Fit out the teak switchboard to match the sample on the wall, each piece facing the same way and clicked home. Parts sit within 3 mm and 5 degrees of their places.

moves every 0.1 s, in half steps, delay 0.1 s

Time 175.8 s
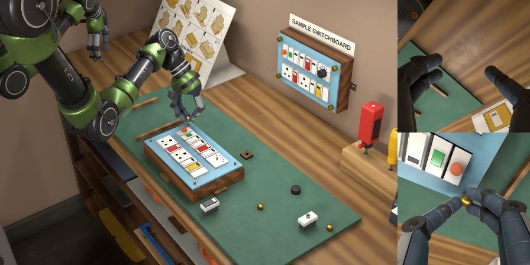C535 R480724588499600500411499545004t500489645i512512647m488510646e426675518 L407707665500600500523500597056t500537646i512464646m488464647e353682584

Rt500510496i500489495
hold
hold
R501498498502500504500
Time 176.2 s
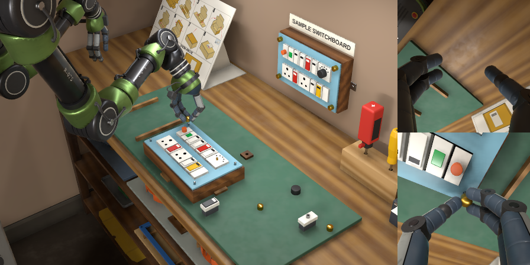C535 R480724588500600500411500545004t500489645i512511646m488510646e426675519 L407707665500600500523500597056t500537646i512464646m488464647e354682584

R504500498504500509500
R504504498505500510500
R504510498504500509500
R502514497
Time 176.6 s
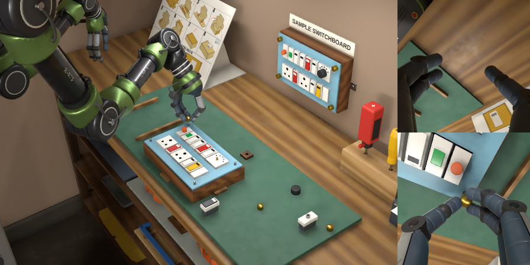C535 R481724588496600501411496545004t500489645i512511646m488510646e427674519 L407707665500600500523500597056t500537646i512464646m488464647e354682584

R501516498
R498514499
R498510499
hold
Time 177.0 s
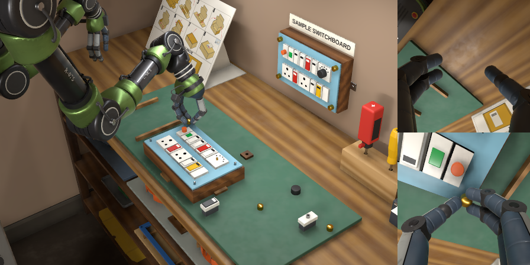C535 R481727588494600502411494545004t500489645i512511646m488510646e427674519 L407707665500600500523500597056t500537646i512464646m488464647e354682584

hold
hold
hold
R499500497t500505498i500494498m500496498
R499502497t500499500i500499500m500499500
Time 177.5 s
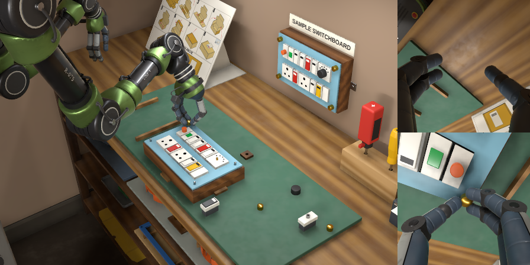C535 R481728588494600502411494545004t500489645i512511646m488510646e427674519 L407707665500600500523500597056t500537646i512464646m488464647e354682584

Rt500498500i500501500m500502500
R499498497t500498500i500503500m500503500
R499486497t500497500i500504500m500504500
R498474499t500493500i500507500m500508500
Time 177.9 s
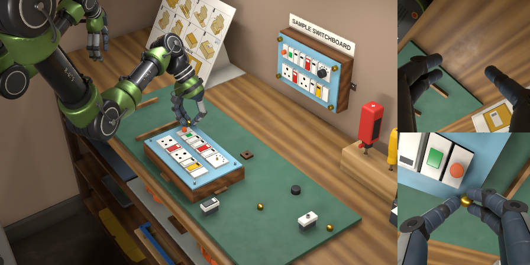C535 R481728588494600502411494545009t500487645i512514647m488512646e427674518 L407707665500600500523500597056t500537646i512464646m488464647e354682584

R489470503499500497500i500507500
R477476507499500495500t500495500i500503500
R468484511498500492500i500501500
R467494513496500491500
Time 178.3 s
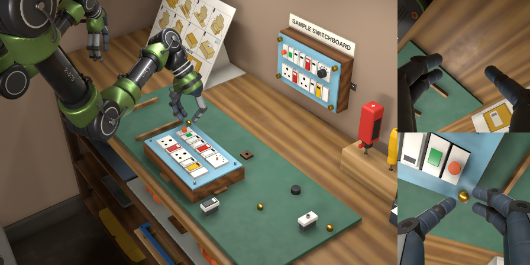C535 R479724589496600502411496546022t500480645i512520647m488519646e426675519 L407707665500600500523500597056t500537646i512464646m488464647e354682584

R476506509
R486518503
R496522500
R499522497
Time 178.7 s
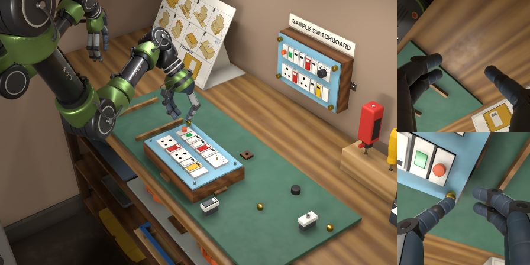C535 R475725590500600500411500546022t500480645i512520647m488520646e425674519 L406707665500600500523500597056t500537646i512464646m488464647e354682584

R499522497
hold
Rt500498502
hold
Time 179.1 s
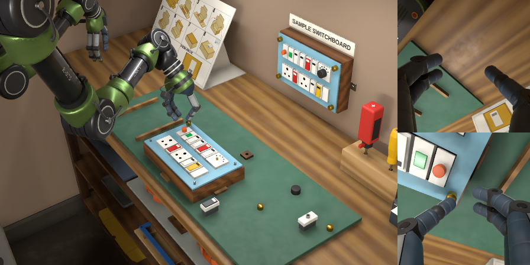C535 R476725590501600500411501546021t500481644i512520647m488520646e425674520 L406707665500600500523500597056t500537646i512464646m488464647e354682584

Rt500497503
hold
R497510501502498504500t500496503
R498494503503498502500t500496503
R510478503509508501500t500496503
R527468505515526498500
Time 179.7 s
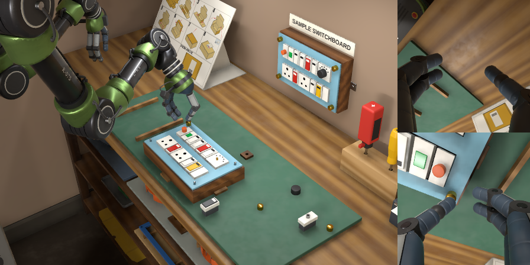C535 R475725590501600500411501546022t500480645i512520647m488520646e425675520 L406707665500600500523500597056t500537646i512464646m488464647e354682584

R551466493521552496500t500499500
R571476475524578496500t500502498
R590488459525598497500
R603496450527610498500
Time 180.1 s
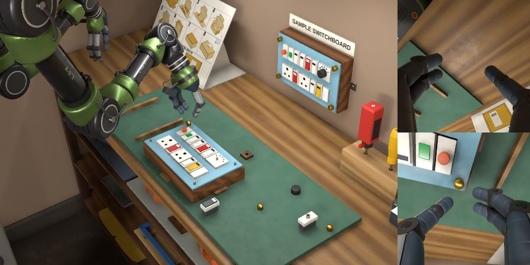C535 R484720590505599511429496570024t500478646i512520647m488520646e429673520 L407707665500600500523500597056t500537646i512464646m488464647e354682584

R614498450532614498500
R624500453536614498500
R629500452539612498500
R634498445540612499500
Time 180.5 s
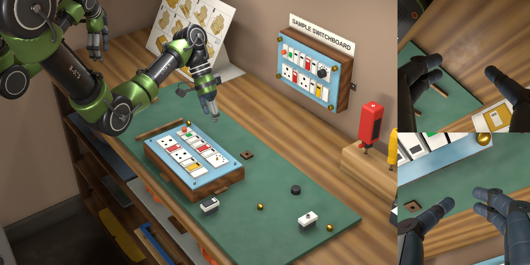C535 R501720583515597521477483596023t500479645i512520647m488520646e436672520 L407707665500600500523500597056t500537646i512464646m488464647e354682584

R630498431539612500500
R624498418537610504500
R615498406533610508500
R606498398529608513500
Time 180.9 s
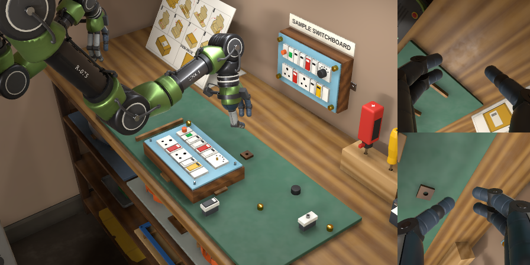C535 R523720574531591528537462585023t500479645i512520647m488520646e446669517 L407707665500600500523500597056t500537646i512464646m488464647e353682584

R595500389529608518500
R585498383528608519500
R570498376526608523500
R557496374523608528500
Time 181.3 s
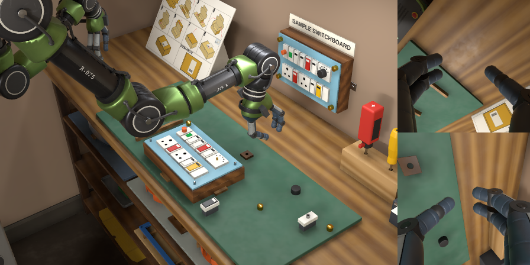C535 R541720554538590520584457532023t500479645i512520647m488520646e458666508 L407707665500600500523500597056t500537646i512464646m488464647e353682584

R546498374521610531500
R538498376521610531500
R532498381519612530500
R522498385518612532500
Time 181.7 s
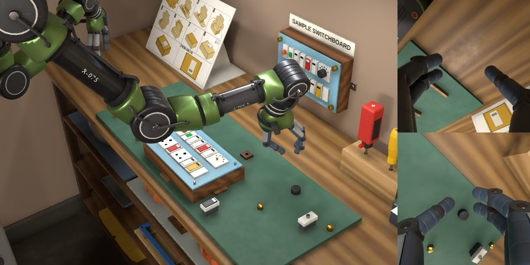C535 R549720535533594510593470478023t500479645i512520647m488520646e463664502 L407707665500600500523500597056t500537646i512464646m488464647e353682584

R517498391515612533500
R512498395514614534500
R514498399511614532500
R518498404510616530500
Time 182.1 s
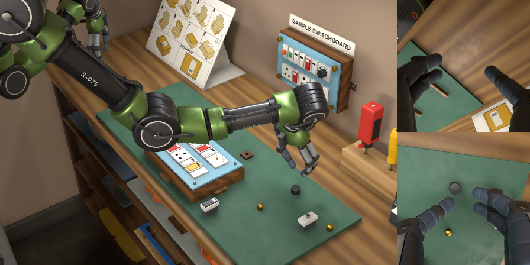C535 R552720517519598502564490424023t500479645i512520647m488520646e467663492 L407707665500600500523500597056t500537646i512464646m488464647e353682584

R527498409509614524500
R538498413506616518500
R549504415504614512500
R558514416503614507500
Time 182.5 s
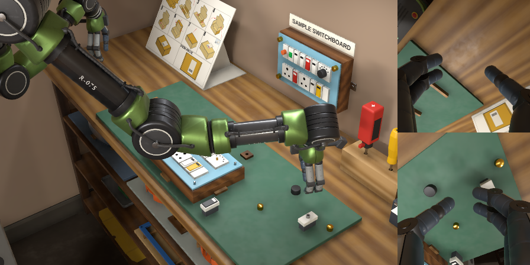C535 R557720500502600500496500400023t500479645i512520647m488520646e469661484 L407707665500600500523500597056t500537646i512464646m488464647e353682584

R554528425501602503500
R545544441500580500500
R528544461498554499500
R512530479
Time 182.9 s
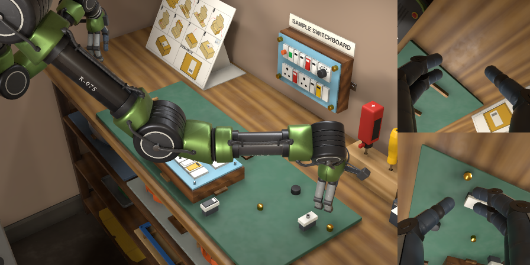C535 R566726488499600501444500417023t500479645i512520647m488520646e471659480 L407707665500600500523500597056t500537646i512464646m488464647e353682584

hold
hold
hold
hold
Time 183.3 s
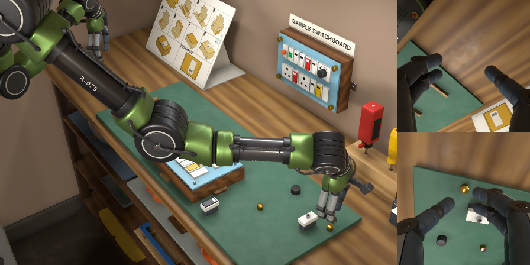C535 R567728486500600500438500422023t500479645i512520647m488520646e471659480 L407707665500600500523500597056t500537646i512464646m488464647e353682584

R497498501500500500500
R497500501
R496506502
R495516504
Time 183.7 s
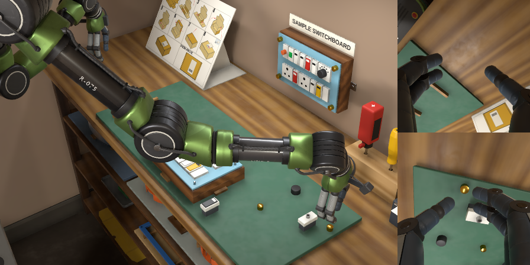C535 R567729486500600500438500422023t500479645i512520647m488520646e471659480 L407707665500600500523500597056t500537646i512464646m488464647e353682584

R495534504
R495550504
R496556502
R497550501
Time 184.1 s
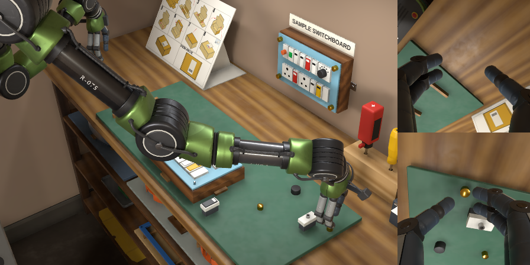C535 R567735487500600500438500422023t500479645i512520647m488520646e472659480 L407707665500600500523500597056t500537646i512464646m488464647e353682584

R497532501
R497516501t500504500i500496500m500496500
Rt500505500i500495500
R497502501t500505500i500495500m500496500
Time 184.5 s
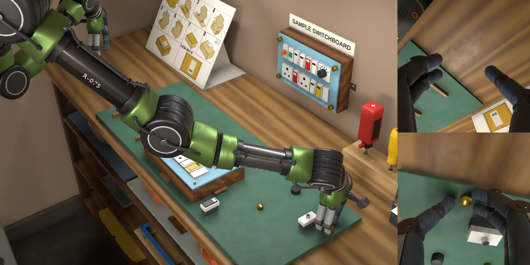C535 R567740487500600500438500422020t500481645i512518647m488518646e474656480 L407707665500600500523500597056t500537646i512464646m488464647e353682584

Rt500505500i500495500m500495500
Rt500505500i500495500
Rt500505500i500495500m500495500
Rt500506500i500495500m500495500
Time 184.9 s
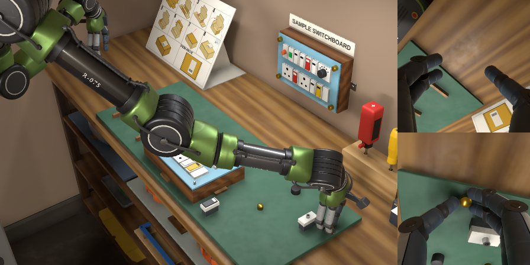C535 R567740487500600500438500422010t500486646i512513647m488513646e474656480 L407707665500600500523500597056t500537646i512464646m488464647e353682584

Rt500501500i500494500m500495500
Rt500505498i500497499m500498499
R494492499t500509495i500494496m500495497
R496478500t500514493i500492495m500493496
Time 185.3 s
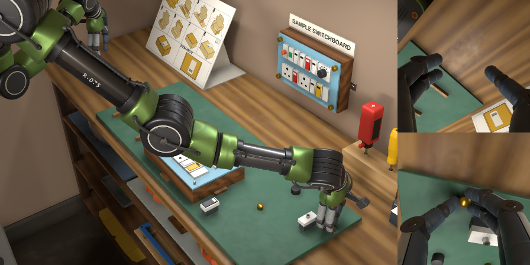C535 R567740487500600500438500422007t500486646i512510647m488511647e474656480 L407707665500600500523500597056t500537646i512464646m488464647e353682584

R491448507t500512494i500492496m500492496
R480414518500498500500t500511496m500491497
R454406542500496500500i500491497
R423422570500492500500
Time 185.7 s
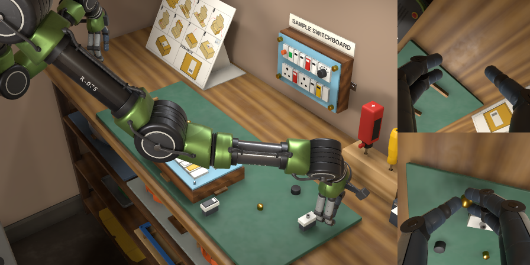C535 R565732488500600500438500421004t500489644i512510646m488512646e470660481 L407707665500600500523500597056t500537646i512464646m488464647e354682584

R397454594499490502500
R384478608499488502500
R381492613499488502500
R380498614500488500500
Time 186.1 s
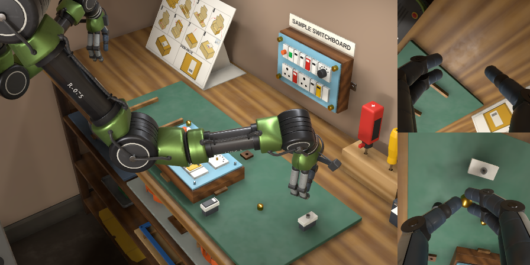C535 R550724503500600500443500418004t500489645i512510647m488511647e455670486 L407707665500600500523500597056t500537646i512464646m488464647e353682584

R378500613500486500500
R379500612502486501500
R379498612502486501500
R382498611501488503500
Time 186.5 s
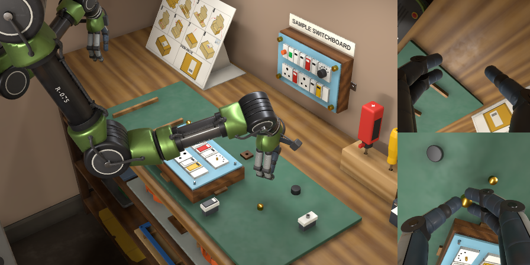C535 R530724522500600499449500414004t500489645i512510647m488511647e438677491 L407707665500600500523500597056t500537646i512464646m488464647e354682584

R396500596499490502500
R421500574500492500500
R449500546502494501500
hold
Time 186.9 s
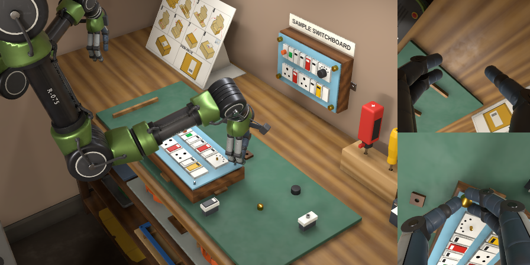C535 R513724538500600499454499411004t500489645i512510647m488511647e425680492 L407707665500600500523500597056t500537646i512464646m488464647e354682584

Rt500510496i500491496m500490496
hold
R498498499
hold
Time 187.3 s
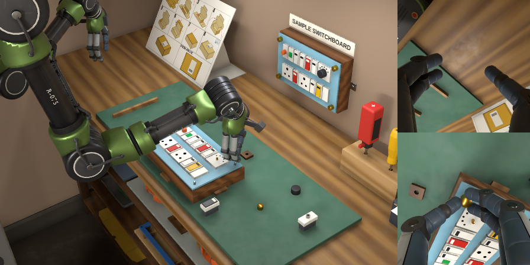C535 R512724539500600500455500411004t500489645i512510646m488511646e425681492 L407707665500600500523500597056t500537646i512464646m488464647e354682584

hold
R498498499495500501500
R499500497488500504500
R501504498487500506500
R500508500488500504500
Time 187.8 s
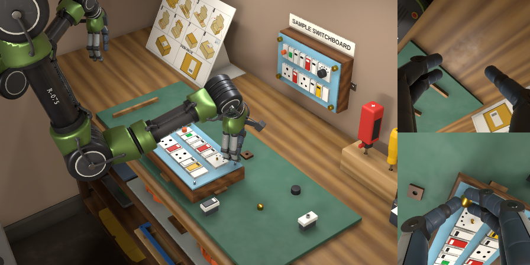C535 R512724539498600496455496411004t500489645i512510646m488511646e426680493 L407707665500600500523500597056t500537646i512464646m488464647e354682584

R500514500
R498516499
hold
R498508499
